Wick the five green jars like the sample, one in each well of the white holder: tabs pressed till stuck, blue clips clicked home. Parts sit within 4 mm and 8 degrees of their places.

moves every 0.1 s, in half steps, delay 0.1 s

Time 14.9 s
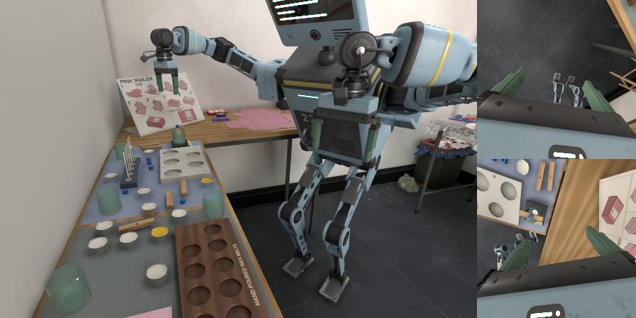C524 R422545536499600499427500568110e479505587 L557557384500600499426500568110e634514379

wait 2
L497500497499502502500
L493500494497502505500
L488502491494504509500
L483502487491506512500
L478500482490508516500
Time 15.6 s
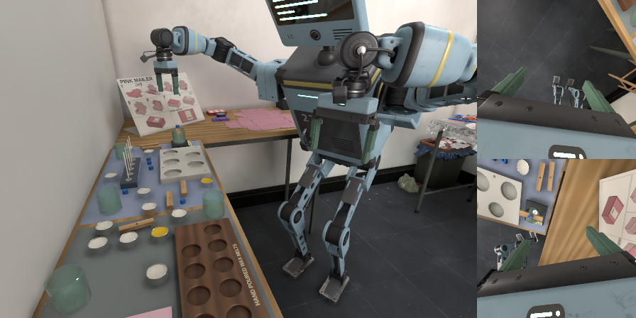C524 R422545536499600499427500568110e479505587 L555557382494600495428499570110e635515379

L475496479487510519500
L471494476484512523500
L466490472479516525500
L460486471476518529500e516502500
L458478470473520530500
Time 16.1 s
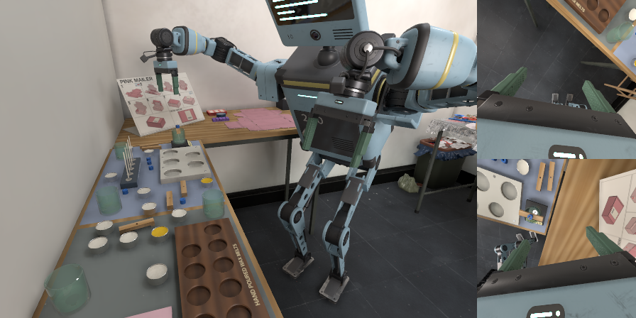C524 R422545536499600499427500568110e479505587 L546555375471594481439497579110e638516379

L456470470469524531500
L453462473466526534500
L452452477462528535500
L455442482457532536500e527506501
L459432489453536537500
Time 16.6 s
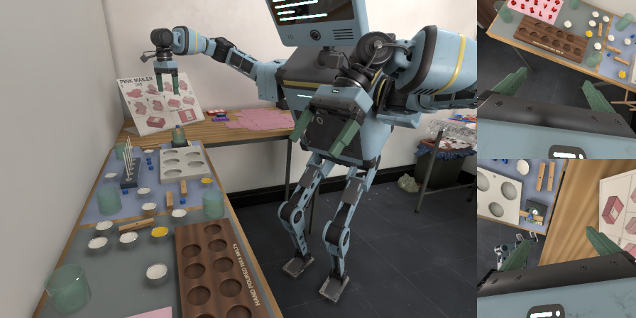C524 R422545536499600499427500568110e479505587 L534544368438570465460511591110e644519378

L465424501447538536500
L472418511443538537500
L482414522437540535500e538514504
L496414532430542531500e544508507
L512416540424540528500
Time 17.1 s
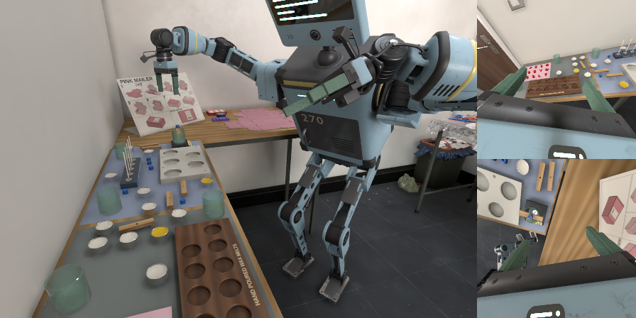C524 R422545536500600499427500568110e479505587 L528521372409525467485554583110e653522379

L531424547419538526500
L546436553413536525500
L558448561407534523500
L568464572401530521500
L571478583399530521500
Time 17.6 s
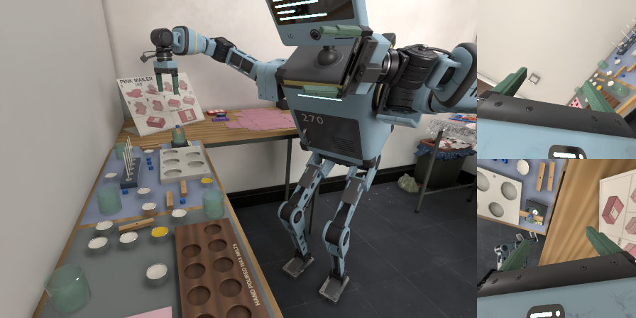C524 R422545536500600499427500568110e479505587 L541506388401487495487597518110e671529385

L567492590404530518500
L560506592409532517500
L550518592413534514500
L540530585421536510500
L532540575429540504500
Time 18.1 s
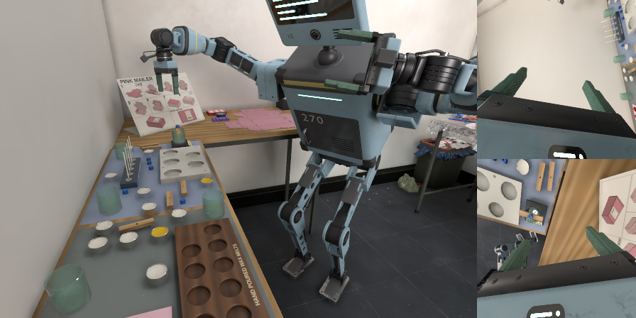C524 R422545536499600499427500568110e479505587 L556508412408487537467578446110e682532391

L527550561432540499500
L525560548436540493500
L524570533437538488500e475492485
L526576517441534482500
L529578499443530481500
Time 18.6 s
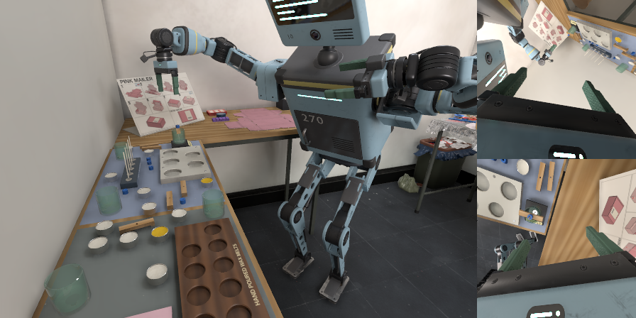C524 R422546536499600499427500568110e479505587 L563525423428526564448541425110e678530388

L531576485444528479500
L532574473446526477500
L534570464449524474500
L537562454451520473500
L537554446453516473500
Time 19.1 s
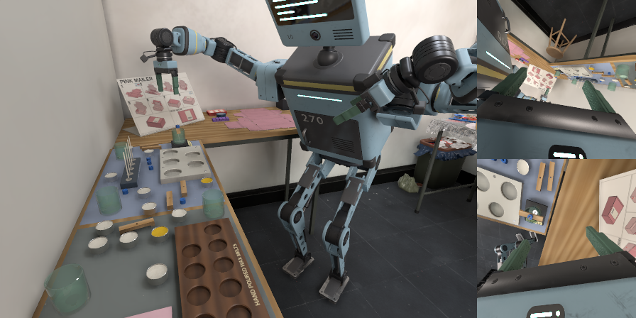C524 R422545536499600499427500568110e479505587 L572545415453570554437516424110e673527386

L536546441455514474500e482496491
L534536441459510475500
L532528440463508474500
L532520442465506474500
L531514444469504477500
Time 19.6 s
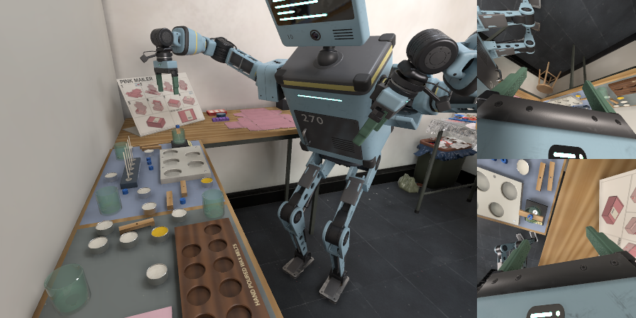C524 R422545536499600499427500568110e479505587 L583554398479595525432504427110e669525384

L530508450473504478500
L529504454476502481500
L523500459479500484500
L521498466483500485500
L517498474485500486500e489500495
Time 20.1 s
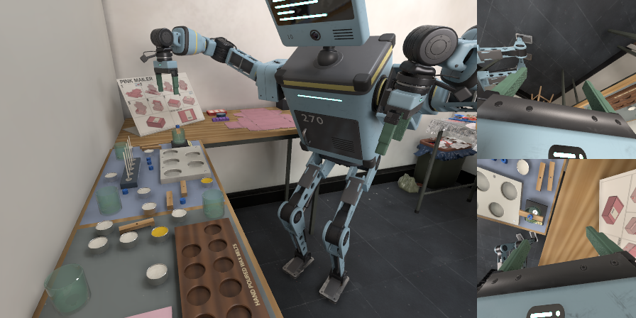C524 R422545536499600499427500568110e479505587 L589555388493600507432501427110e666523383

L514498477489500489500e493502496
L511498482492500492500e495504497
L507498489495500497500e494502498
L501500496496500499500e498500499
L501500498e500500500
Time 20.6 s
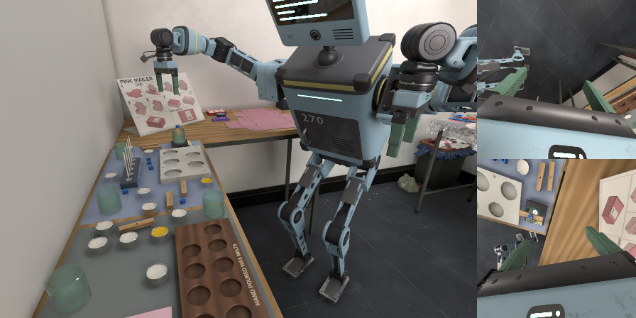C524 R422545536499600499427500568110e479505587 L591554384500600500432500427110e665524383

Le500500500
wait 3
R498500499
R495502497499498504500
R493502494500496506500
R490502491500496508500
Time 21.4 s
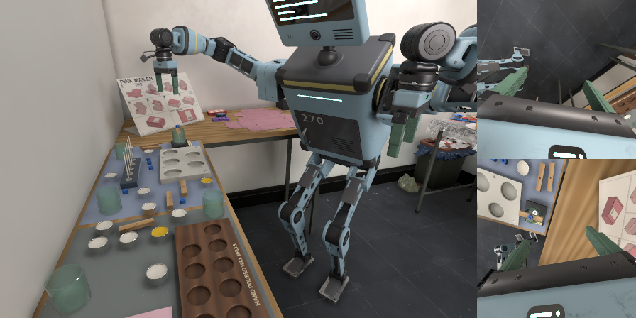C524 R421546535497600499426498567110e479505587 L591554383500600500432500427110e665524383

R487502488499494510500
R484502483501492513500e503488495
R480502480500490515500e504484493
R477502477499488518500e503488495
R475502477501488521500e502492494
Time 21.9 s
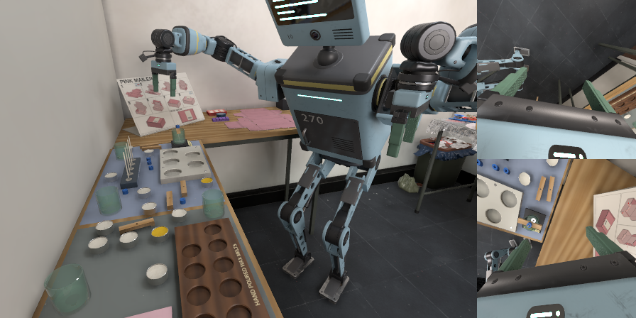C524 R417546531487599499422490562110e479502585 L591554383500600500432500427110e665523383

R474500472500486523500e502490494
R474500466500482525500e502488492
R472498464500478525500e504486493
R472496457499476527500e503486490
R473494454499474529500e503486490
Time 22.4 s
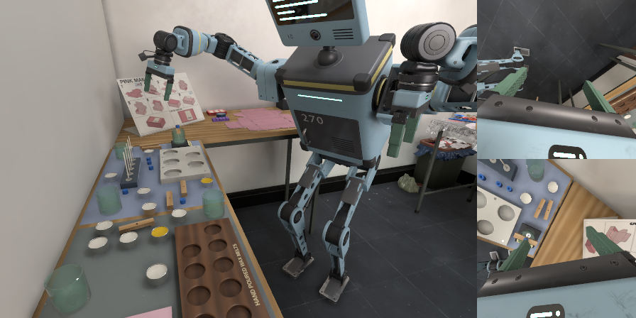C524 R410546522465594495417472548110e480499583 L591554383500600500432500427110e665523383

R476496448501470529500e505484489
R480494443500466531500e505484489
R486492436500464531500e505484489
R493490432500462531500e506482487
R500490428500458531500e506484487
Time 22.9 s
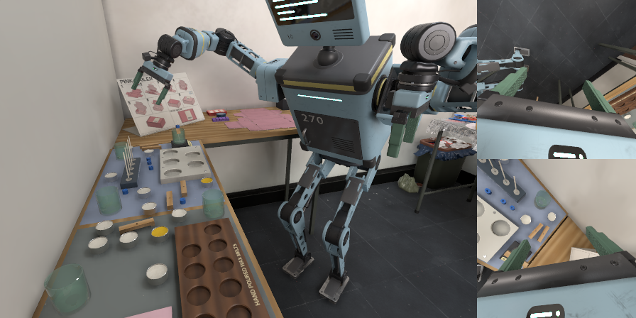C524 R405544507444581481417448523110e481494579 L591554383500600500432500427110e665523383

R505488427500456533500e506486491
R510482432496454532500e507486496
R509470442493454533500e512490509
R503452464488458538500e514502526
R495434488481464542500e518516548
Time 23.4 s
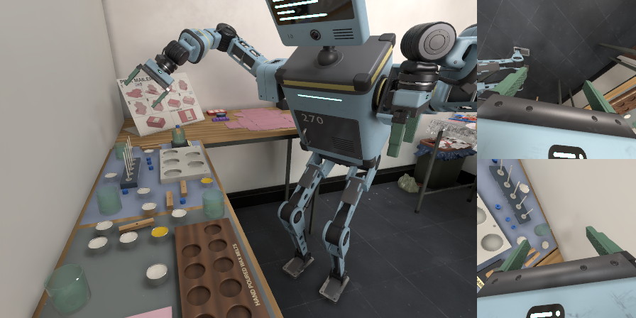C524 R406538489435560453435424493110e483491580 L591554383500600500432500427110e665523383

R492426508479468542500e517530560
R496428515481470542500e515538562
R507434514482470543500e514544557
R520440509483468541500
R532450504485464540500
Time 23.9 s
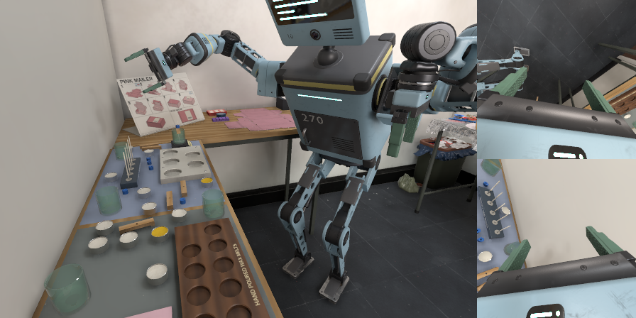C524 R407520492437523426472404494110e487501595 L591554383500600500432500427110e665524383

R544458499487462542500
R556468492489462543500e499560535
R568476487491460541500e495560526
R577484483495458542500e493558519
R586494479497456543500e489558511
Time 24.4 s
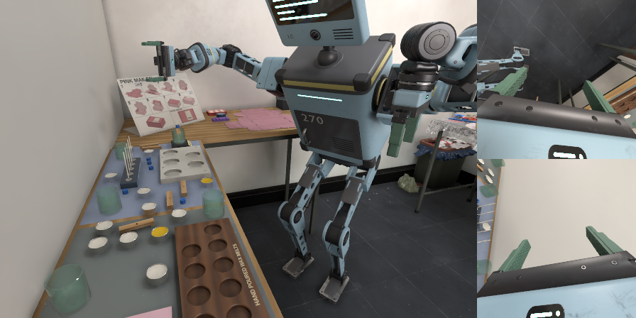C524 R421510490464494407512401502110e487517603 L591554383500600500432500427110e665524383

R595502477497454543500e486554505
R601512477499452541500e482554497
R604522476501452544500e481548493
R605528478505452545500e477546486
R604538482507450545500e474542481
